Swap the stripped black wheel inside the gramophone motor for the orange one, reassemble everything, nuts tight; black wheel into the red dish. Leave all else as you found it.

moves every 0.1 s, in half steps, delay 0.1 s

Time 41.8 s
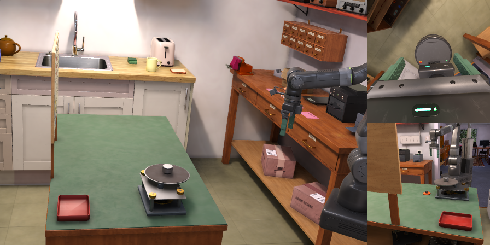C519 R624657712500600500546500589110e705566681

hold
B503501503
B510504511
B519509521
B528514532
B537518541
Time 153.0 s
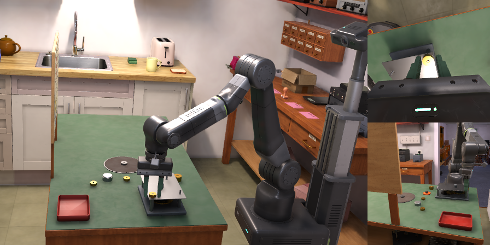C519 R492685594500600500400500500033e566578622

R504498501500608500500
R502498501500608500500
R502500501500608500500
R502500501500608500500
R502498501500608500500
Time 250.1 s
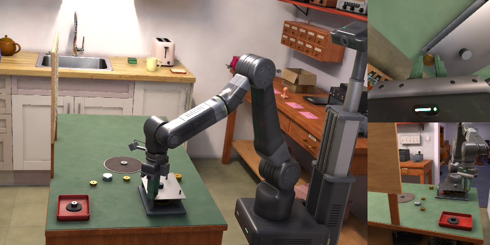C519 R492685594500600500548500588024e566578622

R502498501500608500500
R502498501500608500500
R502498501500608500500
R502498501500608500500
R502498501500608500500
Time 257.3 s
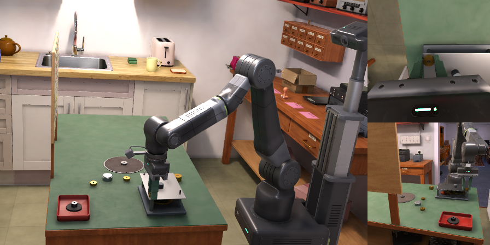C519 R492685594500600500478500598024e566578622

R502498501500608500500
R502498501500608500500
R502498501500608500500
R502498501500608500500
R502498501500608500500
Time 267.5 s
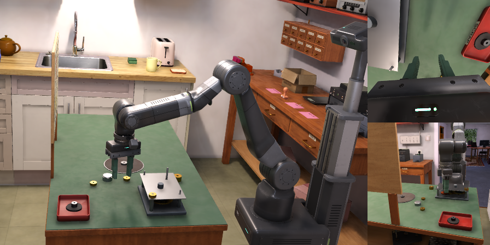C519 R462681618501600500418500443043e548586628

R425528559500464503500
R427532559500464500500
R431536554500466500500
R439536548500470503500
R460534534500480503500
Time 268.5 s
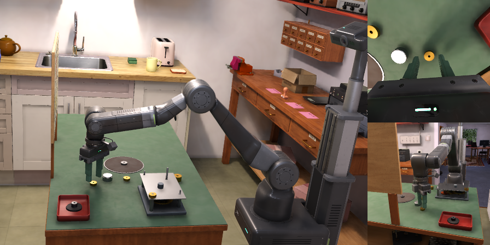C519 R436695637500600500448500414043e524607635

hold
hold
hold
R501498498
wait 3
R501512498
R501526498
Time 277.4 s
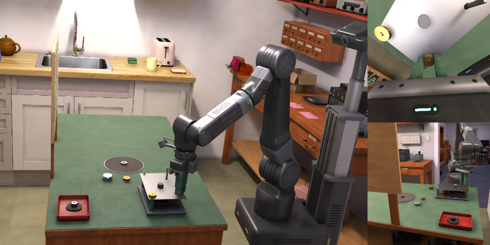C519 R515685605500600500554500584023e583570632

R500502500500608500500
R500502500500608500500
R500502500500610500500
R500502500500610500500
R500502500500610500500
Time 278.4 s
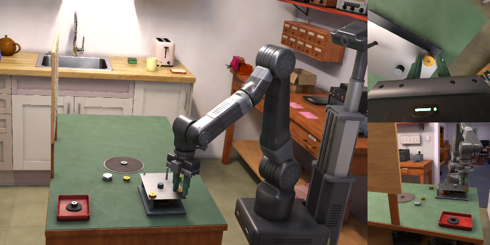C519 R515685605500600500575500433033e583570632

R502498501500454500500
R502498501500412500500
R502498501500396500500
R502500501500392500500
R502500501500392500500
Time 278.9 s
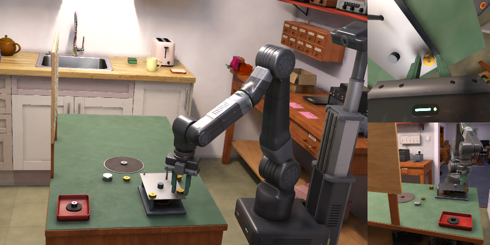C519 R515685604500600500598500482033e583570632

R502498501500392500500
R502498501500392500500
R502500501498392499500
R500500500498392499500
R499498502500392500500
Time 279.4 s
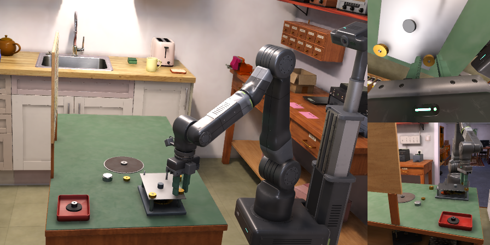C519 R515685604500600500565500576033e583570632

R502498501500392500500
R502498501500392500500
R502500501500392500500
R502500501500392500500
R502500501500392500500
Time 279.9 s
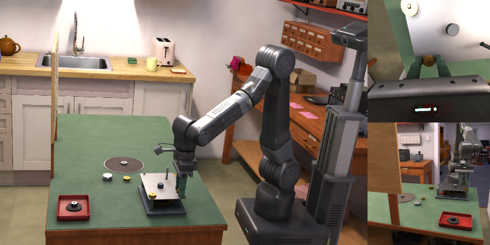C519 R515685604500600500468500595033e583570632

R502498501500392500500
R502498501500392500500
R500498500500392500500
R500500500500392500500
R502500501500392500500
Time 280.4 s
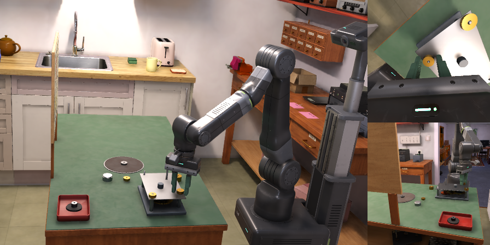C519 R515685604500600500402500520033e583570632

R502498501500392500500
R502498501500392500500
R502498501500392500500
R502498501500392500500
R502500501500392500500
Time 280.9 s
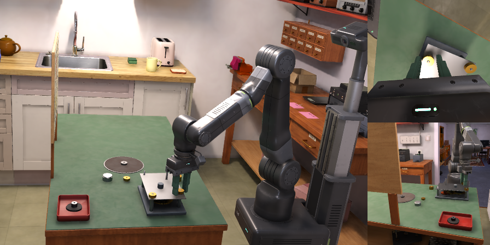C519 R515685604500600501433501426033e583570632

R502500501500390500500
R502498501498390499500
R502498501498400499500
R499500502500438500500
hold
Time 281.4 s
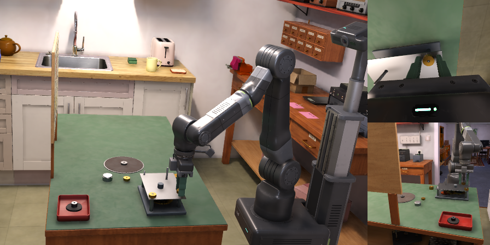C519 R515685604500600500528500404033e583570632

hold
R502498501499500502477
hold
hold
hold
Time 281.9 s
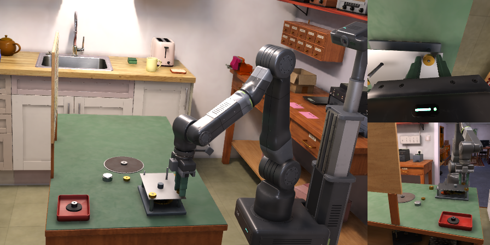C519 R515685605500600500537500407033e583570632

hold
R502500501
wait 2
R502500501500546500500
R502500501500594500500
R502500501500608500500
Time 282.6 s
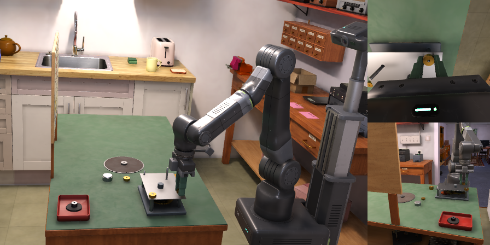C519 R515685605500600500523500403024e583570632

R502500501500608500500
R503500500500608500500
R503500500500608500500
R501500498500608500500
R501500498500608500500
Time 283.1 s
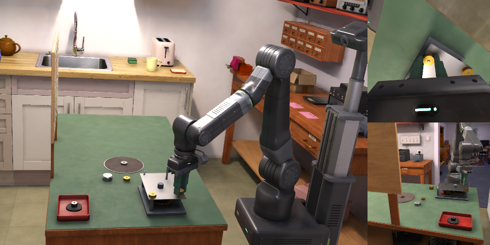C519 R515685605500600500428500431024e583570632

R501500498500608500500
R501500498500608500500
R501500498500608500500
R500500497500608500500
R498500499500608500500
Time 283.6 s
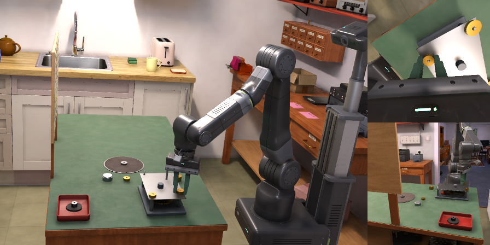C519 R515685605500600500404500527024e583570632

R498500499499608502500
R498500499499608502500
R498500499499608502500
R498500499499608502500
R498500499499608502500
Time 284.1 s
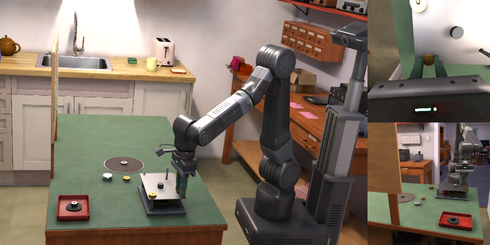C519 R515685605500600500474500597024e583570632

R497500500500610500500
R497500500500610500500
R497500500502608501500
R499500502502608501500
R499500502502608501500
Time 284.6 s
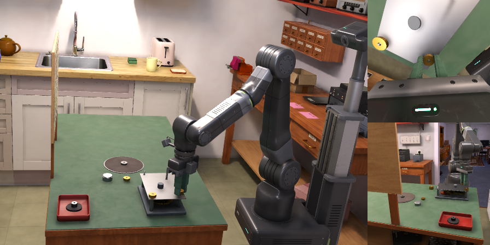C519 R515685604500600500570500571024e583570632

R499500502500608500500
R499500502500608500500
R499500502502608501500
R500500503502608501500
R500500503500600500510
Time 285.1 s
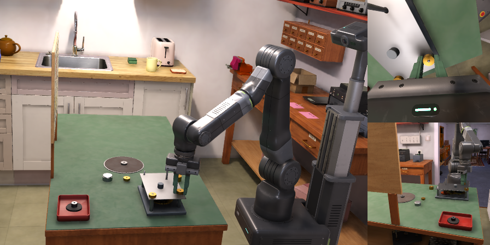C519 R515685604500600500597500475024e583570632

R500500503500562500509
R502500501500522500500
hold
hold
hold
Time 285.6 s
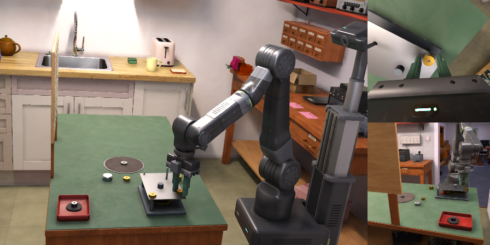C519 R515685604500600500574500433033e583570632

R502498501502492501500
R502498501500454500500
R502500501500412500500
R499500502500394500500
R500498500500392500500
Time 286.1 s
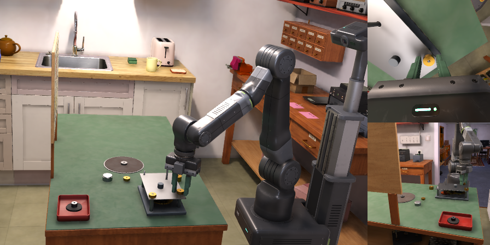C519 R515685605500600500596500472033e583570632

R502498501500392500500
R502500501500392500500
R502500501500392500500
R502498501498392499500
R502498501498392499500
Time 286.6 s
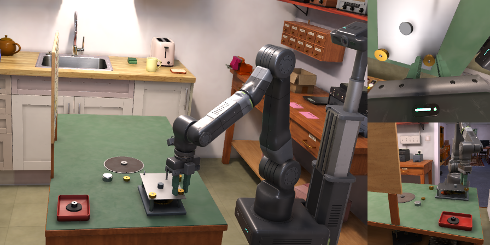C519 R515685604500600500573500569033e583570632

R500500500500392500500
R502500501500392500500
R502500501500392500500
R502498501500392500500
R502498501500392500500
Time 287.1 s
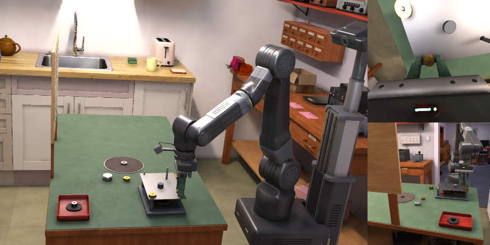C519 R515685604500600500478500597033e583570632

R502498501500392500500
R502500501500392500500
R500500500500392500500
R500500500500392500500
R502498501500392500500
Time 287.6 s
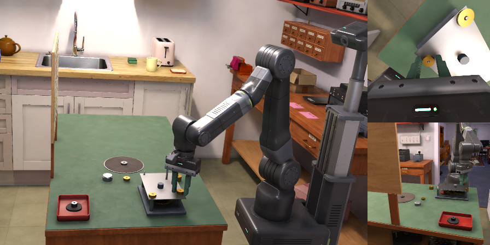C519 R515685604500600500405500530033e583570632

R502498501500392500500
R502500501500392500500
R502500501500392500500
R502498501500392500500
R502498501500392500500
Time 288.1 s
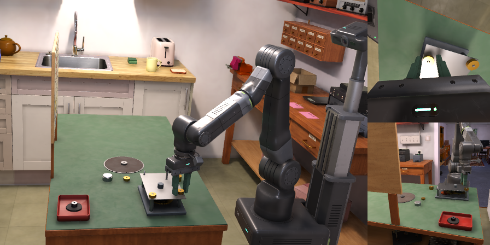C519 R515685604500600501426501433033e583570632

R502500501500392500500
R502500501498392499500
R499498502498392499500
R499498502499398502500
R502500501499438502500
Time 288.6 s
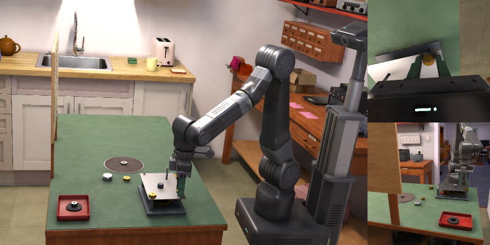C519 R515685605500600500519500402033e583570632

R502500501500480500500
hold
R502498501500500500477
hold
hold
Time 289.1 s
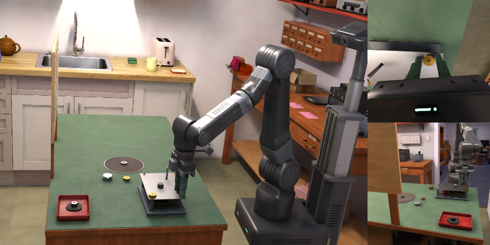C519 R515685605500600500537500407033e583570632

hold
hold
hold
R502500501500546500500
R502500501500592500500
R502500501500608500500
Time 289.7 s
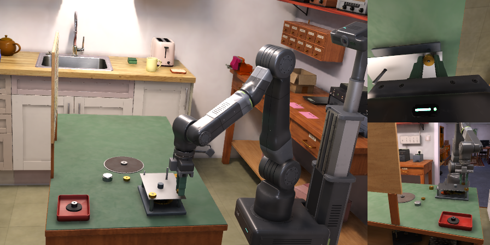C519 R515685605500600500513500401024e583570632

R502500501500608500500
R500500500500608500500
R500500500500608500500
R500500500500608500500
R500500500500608500500
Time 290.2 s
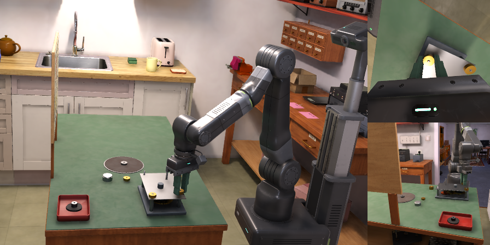C519 R515685605500600500421500438024e583570632

R500500500500608500500
R500500500500608500500
R500500500500608500500
R500500500500608500500
R500500500500608500500
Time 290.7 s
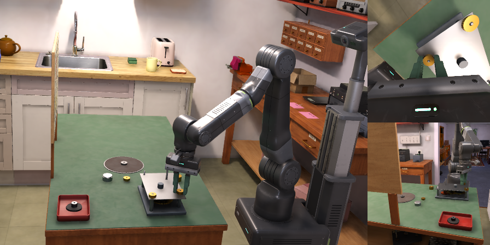C519 R515685605500600500407500536024e583570632

R500500500500608500500
R500500500500608500500
R500500500500610500500
R500500500500610500500
R500500500500608500500
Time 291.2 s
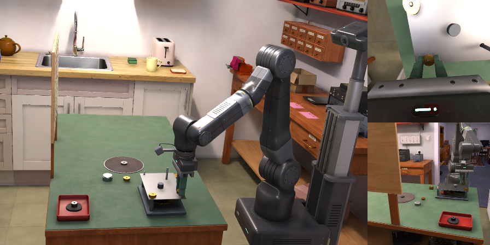C519 R515685605500600500485500599024e583570632

R500500500500608500500
R500500500500608500500
R499500502500608500500
R499500502500608500500
R499500502500608500500
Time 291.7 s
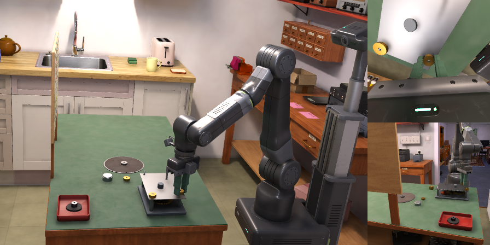C519 R515685604500600500577500563024e583570632

R499500502500608500500
R500500500500608500500
R500500500500608500500
R500500500500608500500
R502500501500602500510
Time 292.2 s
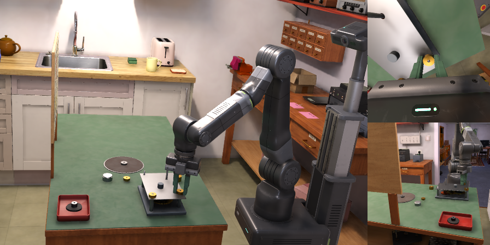C519 R515685604500600500594500466024e583570632

R502500501500564500509
hold
hold
R502500501500492500500
R500500500500458500500
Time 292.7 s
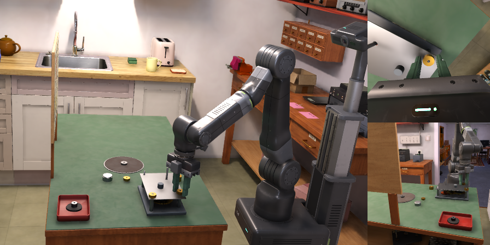C519 R515685604500600500575500434033e583570632

R500498500500422500500
R502498501500406500500
R502500501500402500500
R500500503500402500500
R500498503500404500500
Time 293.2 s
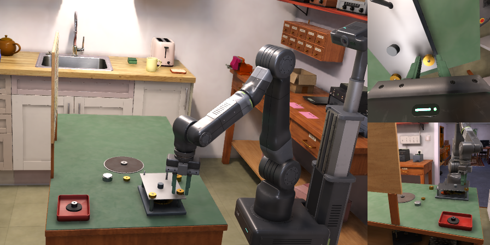C519 R515685604500600500600500505033e583570632

R502498501500404500500
R502500501500402500500
R502500501500402500500
R502498501500404500500
R500498500500404500500
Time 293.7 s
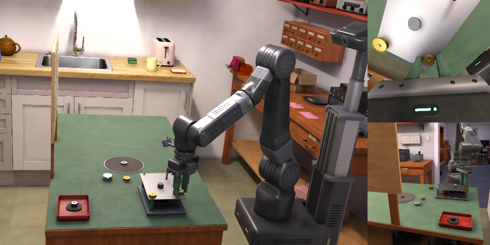C519 R515685605500600500556500583033e583570632

R500500500500402500500
R502500501500402500500
R502498501500410500500
R502498501500444500500
hold
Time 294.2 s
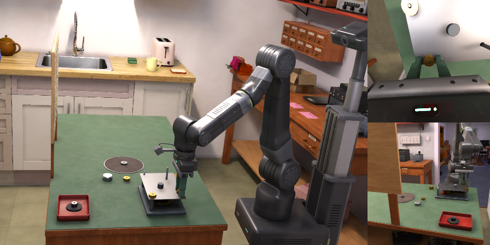C519 R515685604500600500472500596033e583570632

hold
R502500501500500500477
hold
hold
hold
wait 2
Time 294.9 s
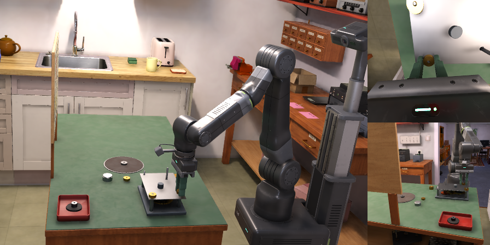C519 R515685605500600500469500595024e583570632

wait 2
R502498501500536500500
R502498501500570500500
R502498501500570500500
R502498501500558500500
R500498500500554500500
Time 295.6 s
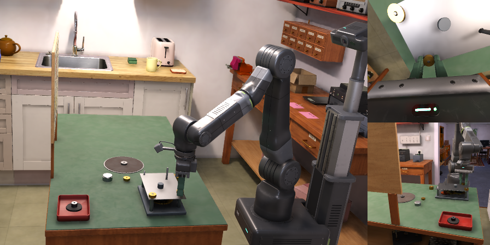C519 R515685605500600500507500600024e583570632

R500498500500554500500
R500498500500554500500
R500498500500554500500
R500498500500556500500
R500498500500554500500
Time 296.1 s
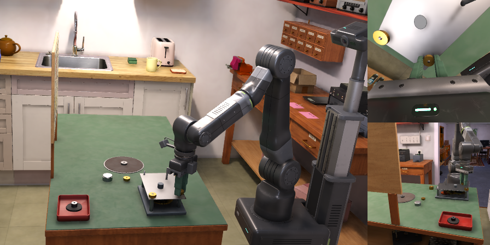C519 R515685605500600500556500583024e583570632

R501498498500540500500
R501498498500526500500
R502500501500498500500
hold
hold
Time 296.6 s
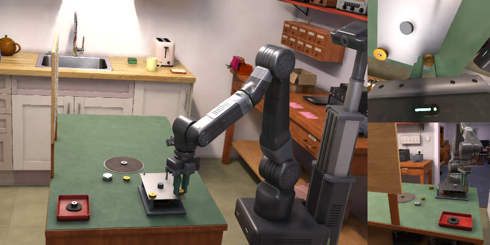C519 R515685605500600501576500565023e583570632

hold
hold
R500500500500516500500
R500500500499532502500
R500500500499526502500
hold
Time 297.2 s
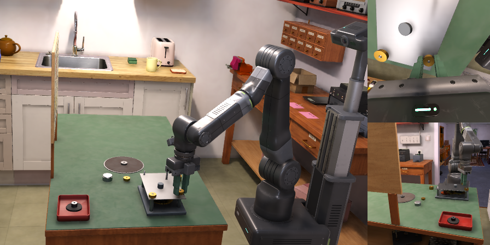C519 R515685605500600500582500557023e583570632

hold
R500500500500504500515
hold
hold
hold
hold
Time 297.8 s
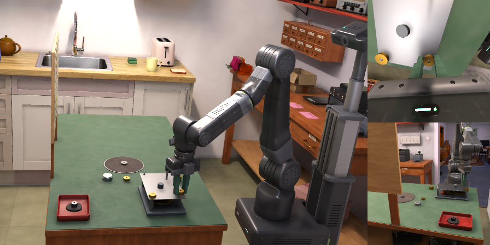C519 R515685605500600500584500554023e583570632

R502498501
hold
hold
hold
R502480501
